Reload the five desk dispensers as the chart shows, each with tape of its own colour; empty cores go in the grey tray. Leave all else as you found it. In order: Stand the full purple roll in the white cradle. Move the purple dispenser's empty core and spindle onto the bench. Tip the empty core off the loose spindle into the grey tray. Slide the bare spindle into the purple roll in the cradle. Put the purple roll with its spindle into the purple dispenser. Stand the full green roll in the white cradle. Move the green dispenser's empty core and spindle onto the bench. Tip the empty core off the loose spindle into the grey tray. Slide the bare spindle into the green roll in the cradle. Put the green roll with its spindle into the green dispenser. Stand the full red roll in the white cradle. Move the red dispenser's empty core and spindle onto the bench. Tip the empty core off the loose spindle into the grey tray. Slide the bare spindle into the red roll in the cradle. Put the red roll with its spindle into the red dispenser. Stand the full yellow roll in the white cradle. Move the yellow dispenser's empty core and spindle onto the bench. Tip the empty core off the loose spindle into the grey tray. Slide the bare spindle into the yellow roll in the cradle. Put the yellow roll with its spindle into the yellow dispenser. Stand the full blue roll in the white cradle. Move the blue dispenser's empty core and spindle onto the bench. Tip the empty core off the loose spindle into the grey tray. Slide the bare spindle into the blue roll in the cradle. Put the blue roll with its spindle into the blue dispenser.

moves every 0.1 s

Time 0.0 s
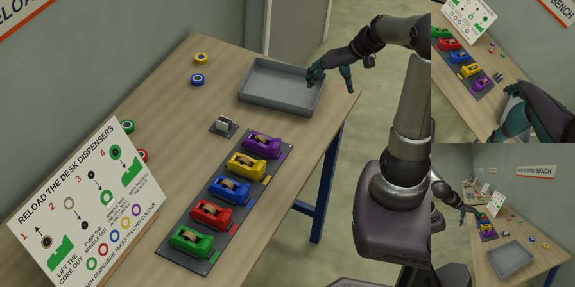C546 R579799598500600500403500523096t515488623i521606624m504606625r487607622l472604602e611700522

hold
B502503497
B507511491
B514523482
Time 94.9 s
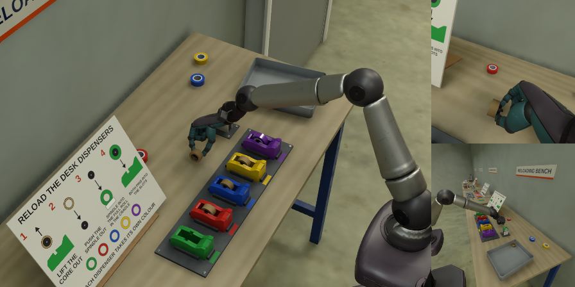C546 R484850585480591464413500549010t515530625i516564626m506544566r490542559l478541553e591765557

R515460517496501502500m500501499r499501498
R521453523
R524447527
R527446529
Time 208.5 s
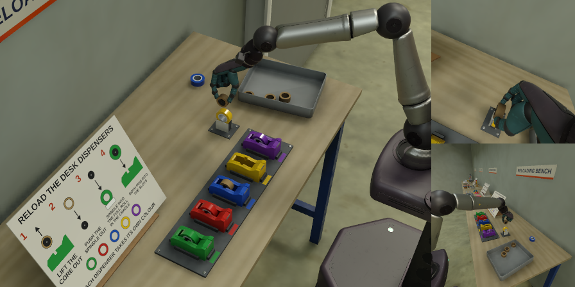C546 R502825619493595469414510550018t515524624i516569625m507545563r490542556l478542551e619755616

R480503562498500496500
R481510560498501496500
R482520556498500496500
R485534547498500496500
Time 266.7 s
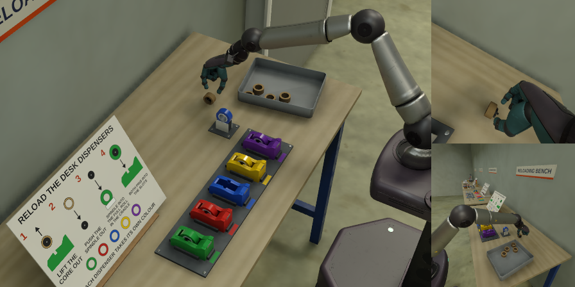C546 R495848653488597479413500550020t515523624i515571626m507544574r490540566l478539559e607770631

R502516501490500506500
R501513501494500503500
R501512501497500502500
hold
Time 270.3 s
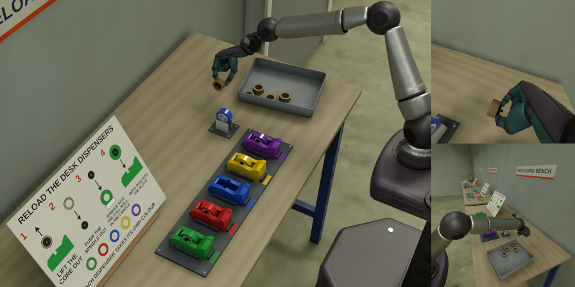C546 R502841656479590463414501551010t515529624i515563625m507545564r490542558l478541552e620770640

R553464518
R558475520501501499500
R561486521501501499500
R563498521
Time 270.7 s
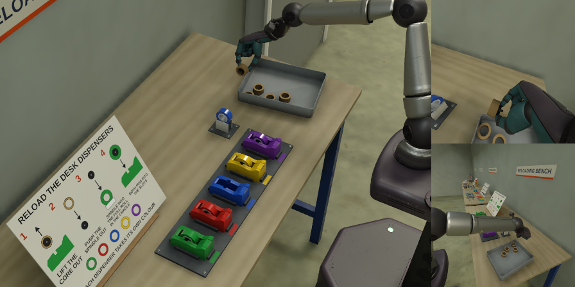C546 R524831663478591465415500553010t515529624i515563625m507545564r490542558l478542552e637761638

R564507521501500499500
R562516521502500498500
R559524520504501497500e538499500
R546527514508501495500
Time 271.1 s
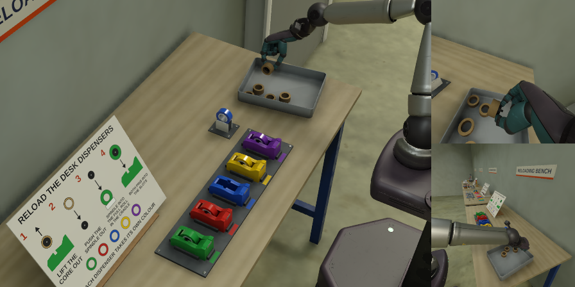C546 R545837671480593469416500554010t515529624i515563625m507545564r490542558l478542552e653759637

R528525507513501492500
R511522499518500490500
R501519496520500488500
R499516495521500488500
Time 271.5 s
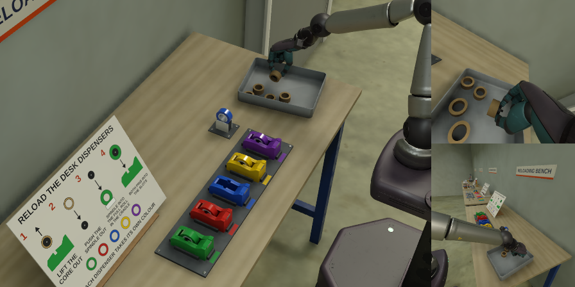C546 R550846672492599488416499554010t515529624i515563625m507545564r490542558l478542552e650755630

R498512495521500488500
R498508494521500489500
R498503494520500489500
R498499496519500490500
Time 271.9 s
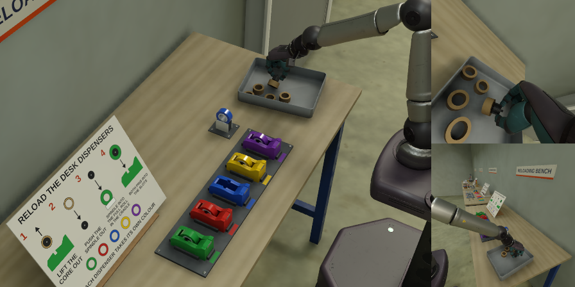C546 R550849671506599512415498553010t515529624i515563625m507545564r490542558l478542552e637750616

R500496498516500491500
R501494501512500493500
R504491505508500496500t501506499i501495499m500500501
R506491508505500498500r500499501l501499501
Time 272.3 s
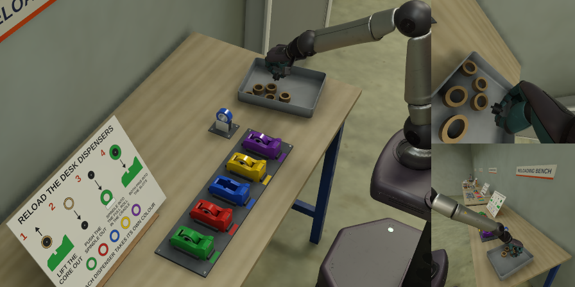C546 R550847672513596526415497553011t515529624i516564625m507545565r490542558l478541552e631748608

R507491509503500498500m500499502
R505493507i500494499
R503495504
hold
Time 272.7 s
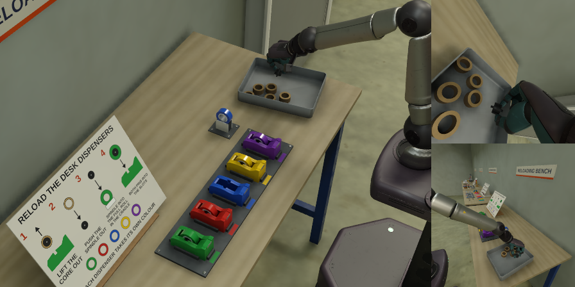C546 R552845675515595527415498553010t515529624i515564626m507544566r490541559l479541553e632748608

hold
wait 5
R500500499
hold
hold
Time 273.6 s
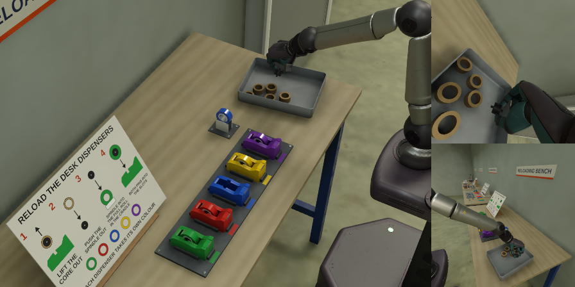C546 R552845674515595527415498553010t515529624i515564626m507544566r490541559l479541553e632748608

hold
R498485497500500501500
R493472491498500502500
R481464478495500503500
R470469465492500504500
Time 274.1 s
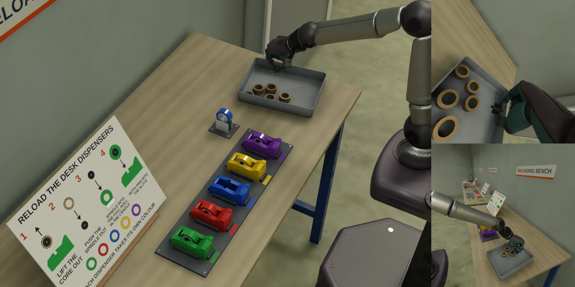C546 R549838672513596525415497553010t515529624i515564626m507544566r490541559l479540553e634747606

R460476456490500505500
R457483452489500506500
R456491450489499507500
R456498450489499507500e484506507
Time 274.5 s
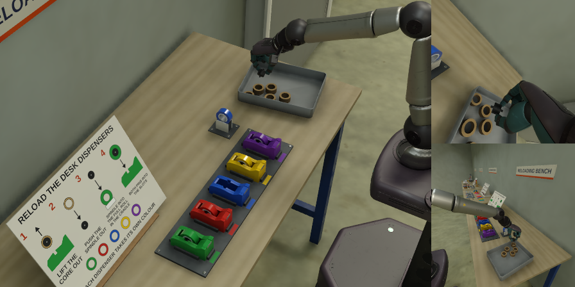C546 R534831655506599513415498553010t515529624i515564626m507544566r490541559l479540553e632747605

R456508451488500507500
R458517453488500506500
R462523457489500506500
R467525462491500505500
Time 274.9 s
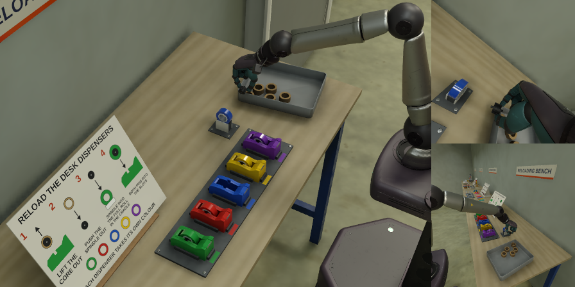C546 R518836638499600500415499553010t515529624i515564626m507544566r490541559l479540553e624750608

R475521469494500504500
R481516474496500503500
R487511479
R492507484
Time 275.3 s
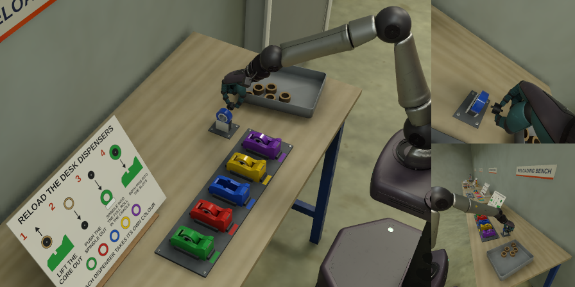C546 R511842629495600494415499553010t515529624i515564626m507544566r490541559l479540553e617753608

R496504490
hold
hold
hold
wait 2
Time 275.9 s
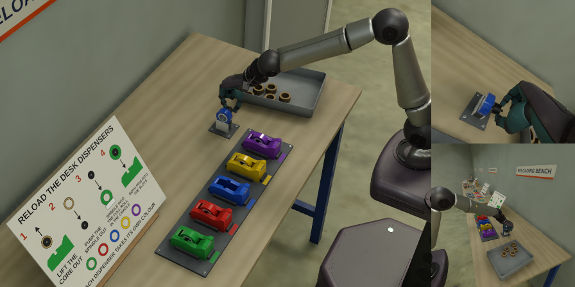C546 R509844626495600494415499553010t515529624i515564626m507544566r490541559l479540553e615753607

Rt499506499i501493498
hold
hold
R500499500t501505499i501495499m499500501r500500501l500500501
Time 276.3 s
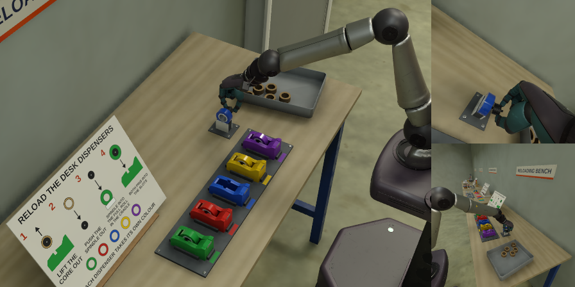C546 R509844626495600494415499553010t514528625i515563625m507544566r490541559l479540553e615753607

R499500498
R499500497499499500500
R499500496m500500501
R499499496
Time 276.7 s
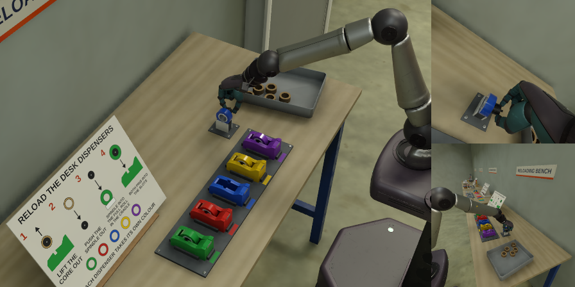C546 R508844625495600493415500553010t515528625i516564626m506544567r490541560l478540554e615754607

R499499496
R499497497
R500496499
R500495499499500501500
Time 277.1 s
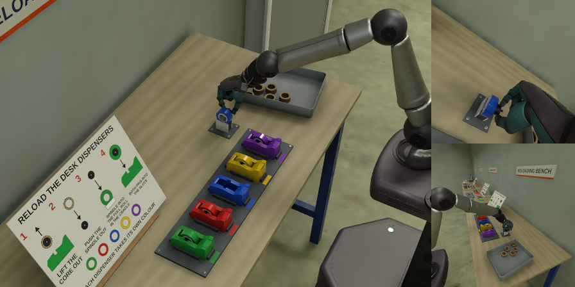C546 R507844624495600493415500552010t515528625i516564626m506544567r490541560l478540554e614754607

R501497499498500502500
R501500498495500504500
R501503499490500506500
R501504500487500507500
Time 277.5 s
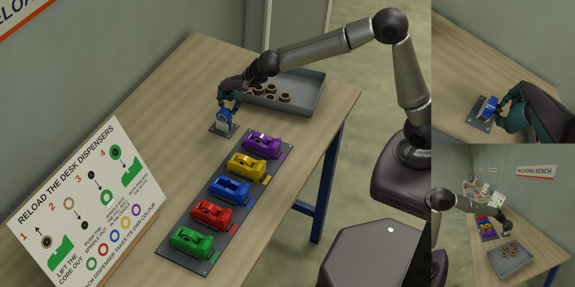C546 R507844623491599487415499552010t515528625i516564626m506544567r490541560l478540554e616754608

R501505501485500508500
R500504499487500508500
R500503498490500506500
R500501497494500504500
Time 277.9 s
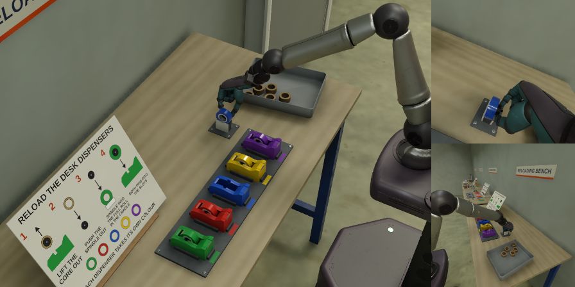C546 R506845622483595472415500553010t515528625i515564626m506544567r490541560l478540554e618755616

hold
R500500499498500501500
hold
hold
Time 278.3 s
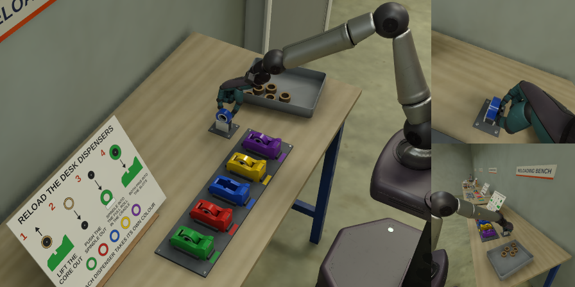C546 R506845621481593469415500553010t515528625i515564626m506544567r490541560l478540554e618756618

Rt502506499
hold
hold
Rt501503499i500498499
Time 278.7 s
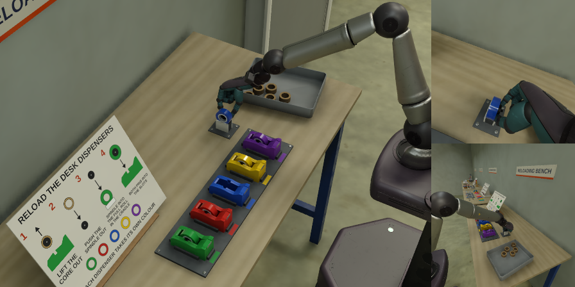C546 R506845621481593469415500553010t515529625i515564626m506544567r490541560l478540554e618756618

Rt499500500i500499500
Rt500498500i500502500
Rt500496500i500504500
hold
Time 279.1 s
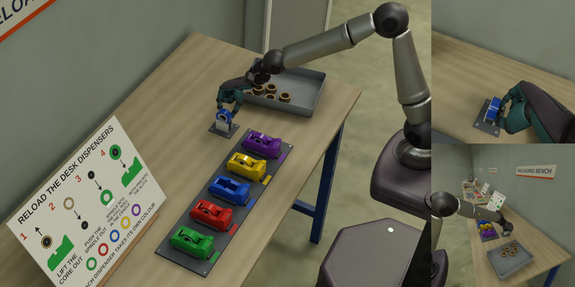C546 R506845621481593469415500553013t515527625i516566626m506544568r490541560l478540554e618756618

hold
hold
hold
R502499501
R504499504
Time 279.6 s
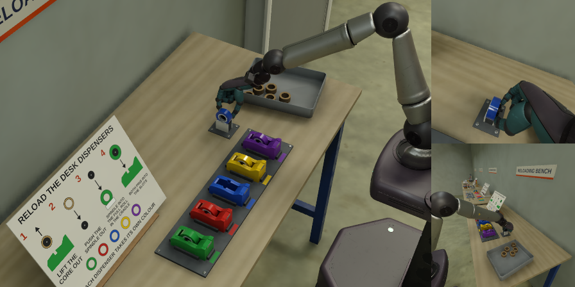C546 R506845621481593469415500553017t515524624i515568626m506544568r490541560l478540554e618756618

R505500506498500501500t501506500i500494500m500500507r500499506l501499505
R506500508494501504500t500506500
R505500506493501505500t500506500i500494500
R504499505t500505500i500496500
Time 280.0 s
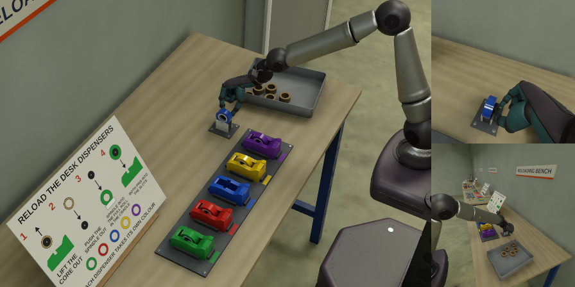C546 R507845624477591464415500553008t515530625i516562626m506544574r490540566l479539559e621757622

Rt500504499i500495499m500500499
R501499500t500502500i500498500m499500500
R500499498499500500500m499500500
R499499496i500501500m500500501
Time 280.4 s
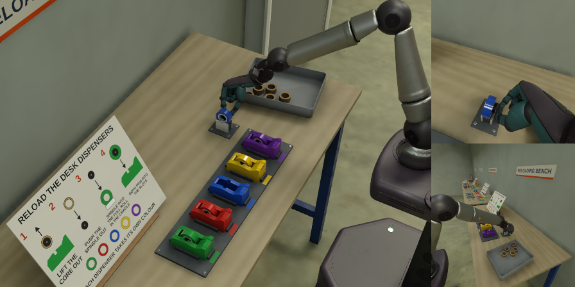C546 R507845623477590463415500553004t515533624i516560626m506544574r490541566l479539559e622757623

R499499495
R498499495
R498499495
R499499496
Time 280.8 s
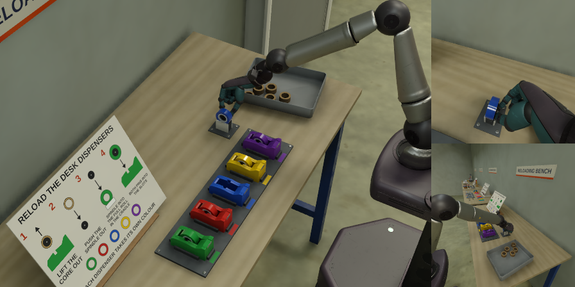C546 R506845622477590463415500553004t515533625i516560625m506544575r490541566l479539559e621757623

R500499498
hold
hold
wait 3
R502499501t500489500i499512500
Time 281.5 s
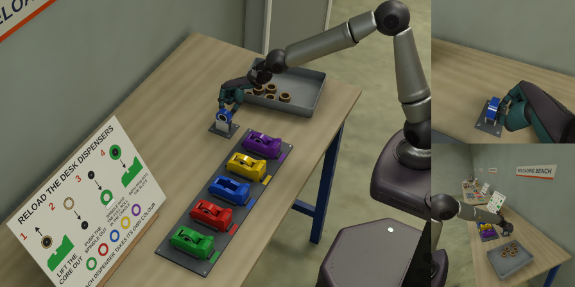C546 R506845621477590463415500553004t515533625i516560625m506544575r490541566l479539559e620757622

R503499502501500500500t500478500i499522500
R502499502504499498500t500480500
R501498501507499496500
R499496499510499494500i500504500
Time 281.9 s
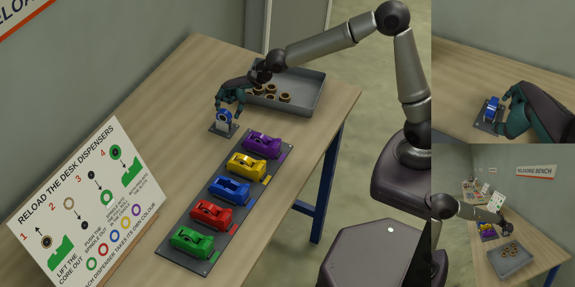C546 R506845622479592466415500553035t515513625i515581625m506544575r490541566l479539559e620756621

R500496498512499493500
R500495498513499493500
R500496498513499493500
R500496499512499493500
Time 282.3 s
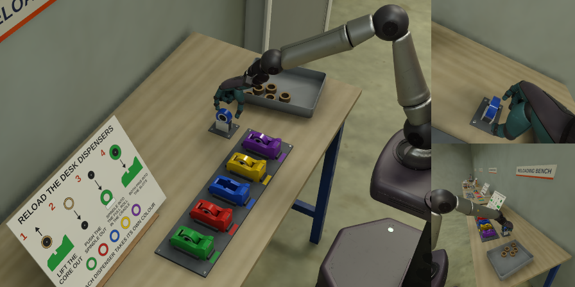C546 R506844622488597480414500551037t515511625i515582625m506544575r490541566l479539559e617754612

R499496498512499493500e491500484
R499496498512499493500e491501486
R499496498512499493500e491501486
R500497499510500494500e492501489
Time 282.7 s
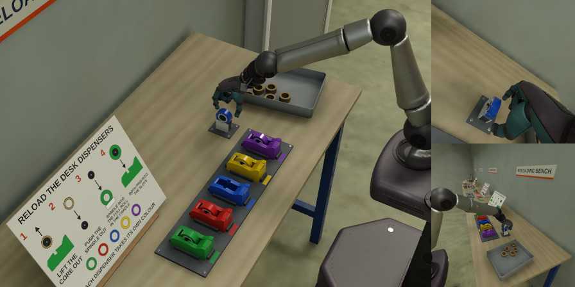C546 R506843622496600494414500550037t515511625i515582625m506544575r490541566l479539559e614754606

R500498498507500496500
R498499494504500498500
R496499490
R495500488
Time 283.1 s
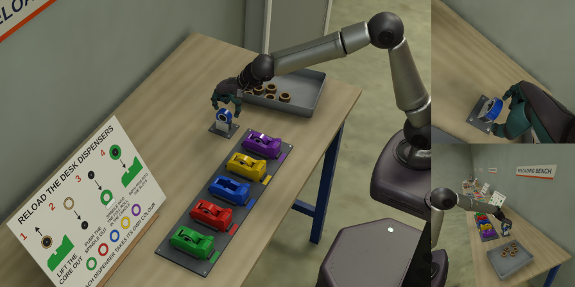C546 R505843620500600500414500550037t515511625i515582625m506544575r490541566l479539559e611755604

R495499489
R497499492
hold
hold
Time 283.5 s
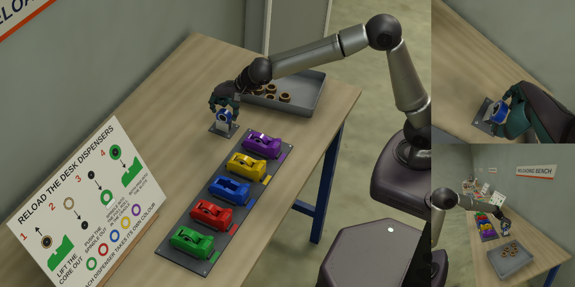C546 R503843617500600500414500550037t515511625i515582625m506544575r490541566l479539559e610755603

R501499500t500506500i500495500
hold
Ri500495500
Rt500504500i500495500
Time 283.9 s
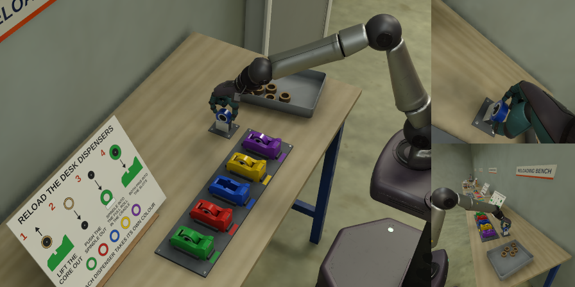C546 R503843617500600500414500550030t515516625i515578626m506544575r490541566l479539559e610755603

Rt500499500i500495500
Rt500501500i500498500
Rt501506499i501494499m500500498r500500499l500500499
Rt501512498i501490498m500500497r500500497l500500497
Rt501512498i501489498m500500497
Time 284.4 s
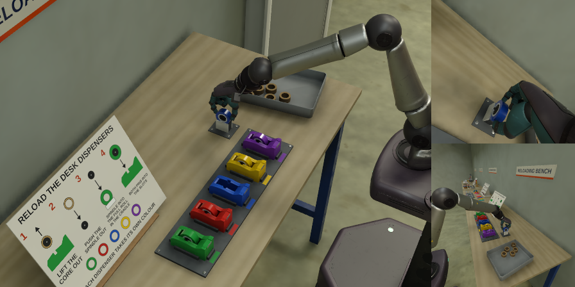C546 R503843617500600500414500550029t515516625i515576625m506544574r490541565l479539559e610755603

Rt501513498i501488498m500500497r500500497
Rm500500497r500500497l501501498
Rm500500497l501501498
Rm500500497r500500497l501501498
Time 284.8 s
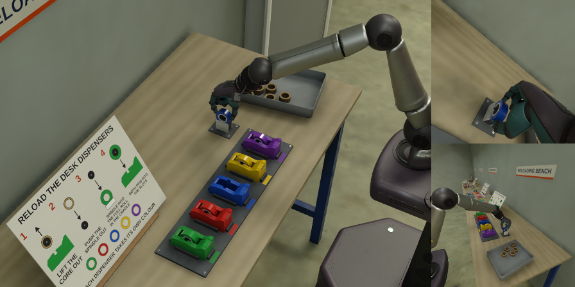C546 R503843617500600500413500550027t515517624i515575625m506544570r490540561l479540556e610755603

Rm500500497r500501497l500500498
R501498501
R501493501m500500497r500501497l500500498
R501485500
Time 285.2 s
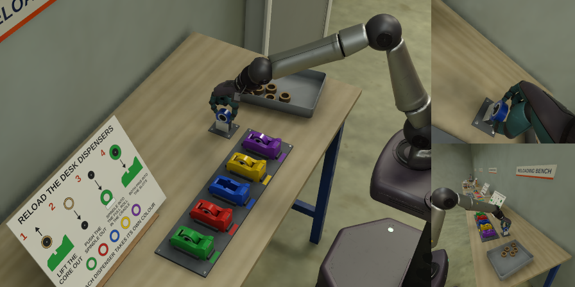C546 R503843617500600500413500550027t515517624i515575625m506544566r490541558l479540553e610755603

R502473496
R502465488t500512498m500501498r500501499l500501499
R502464472
R502469455
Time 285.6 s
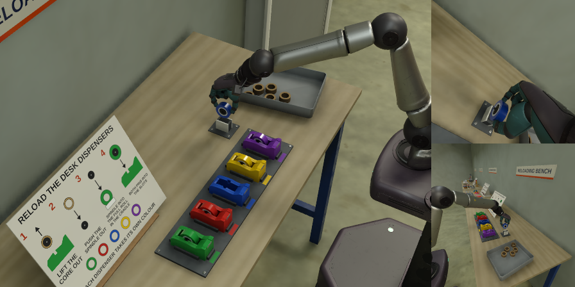C546 R504833613500600500414500550027t515518624i515575625m506545563r490542556l478541551e614753601

R502476442
R502481438
R502487436
R503492436
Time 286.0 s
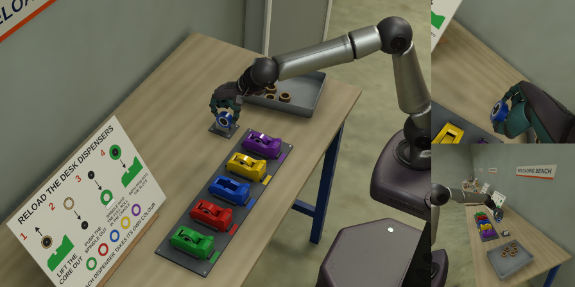C546 R504826592500600500414500550027t515518624i515575625m506545563r490542556l478541551e614751593

R503497435
R503500435
R503505435
R503508436
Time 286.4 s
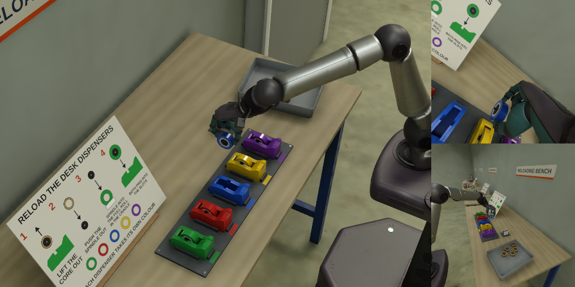C546 R504826570500600500414500550027t515518624i515575625m506545563r490542556l478541551e611752586

R502511441e482510481
R502514448
R502517463
R502519476
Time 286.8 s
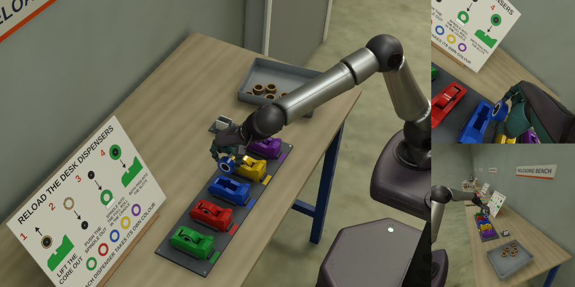C546 R504830551500600500413500550027t515518624i515575625m506545563r490542556l478541551e606756580

R502518489
R502516495
R502510499
R501505500500499500500
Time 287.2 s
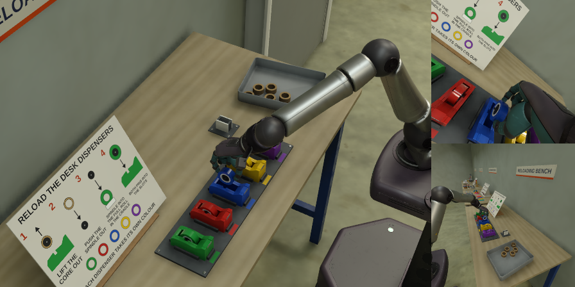C546 R504836548500600500414500550027t515518624i515575625m506545563r490542556l478541551e604757578

R501500501
hold
hold
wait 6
R501500500500501500500
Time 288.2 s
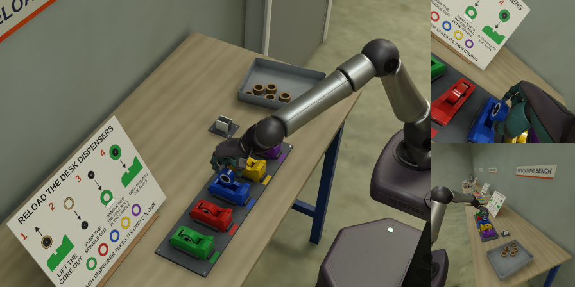C546 R504837548500600500413500550027t515518624i515575625m506545563r490542556l478541551e604757578

R501502500
R501505500
R502507500
R502509500
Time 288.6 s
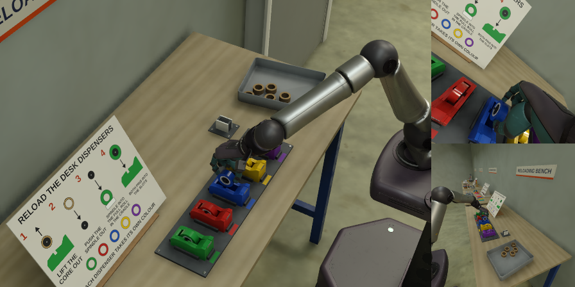C546 R504839548500600500414500550027t515518624i515575625m506545563r490542556l478541551e603758577

R502510500
R501510500
R501509500
hold
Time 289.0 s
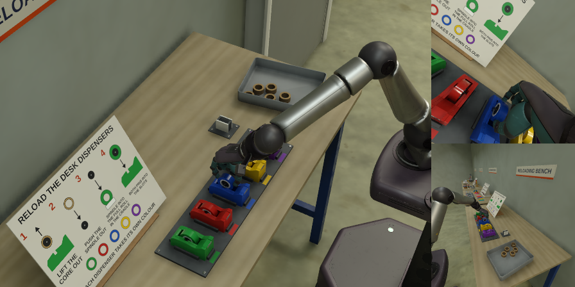C546 R504843548500600500414500550027t515518624i515575625m506545563r490542556l478541551e602758577

hold
Rt502512498r500501499
hold
hold
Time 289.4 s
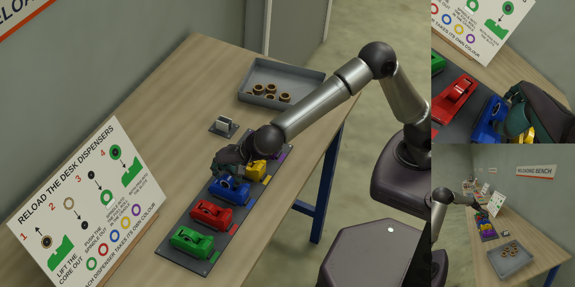C546 R504843548500600500414500550027t515518624i515575625m506545563r490543556l478541551e602758577

R501501501
R501503500
R501505500
R501505500
